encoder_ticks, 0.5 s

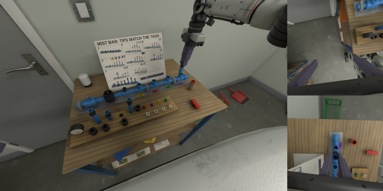R joints 115 41 -125 52 -64 88 -81, 578 -425 157, 0 0 -100, -100 7 0, 20. L joints 119 85 -95 122 106 -109 39, 320 385 190, 0 0 -100, 0 -100 0, 128. Torso joints 358. Base. Head -18 49. Camera 144 -25 464, 63 -21 -75, -31 -95 0
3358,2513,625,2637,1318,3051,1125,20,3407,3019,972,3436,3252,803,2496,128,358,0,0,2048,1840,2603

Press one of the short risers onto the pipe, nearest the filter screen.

3350,2519,624,2632,1313,3045,1116,0,3407,3019,972,3436,3252,803,2496,128,358,0,0,2048,1841,2603
